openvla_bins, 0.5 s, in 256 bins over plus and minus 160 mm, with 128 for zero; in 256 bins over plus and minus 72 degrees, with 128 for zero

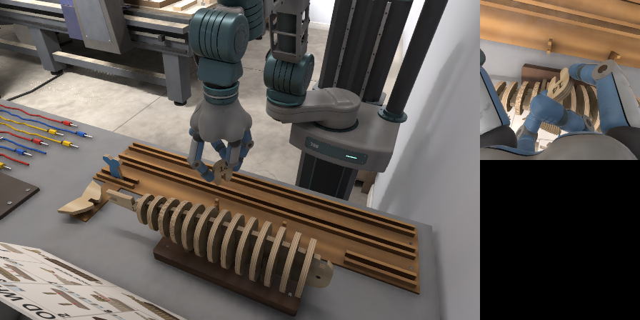R -36 17 629, -2 78 63, 54 54 -64, 84, tips 0 -126 136, 29 0 160, 0 -23 98, -29 0 159. Base. Camera 578, 3 -78 -63

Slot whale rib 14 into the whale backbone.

26 119 99 129 94 101 133 128 128 128 128 128 128 128 128 128 128 128 128 128 128 128
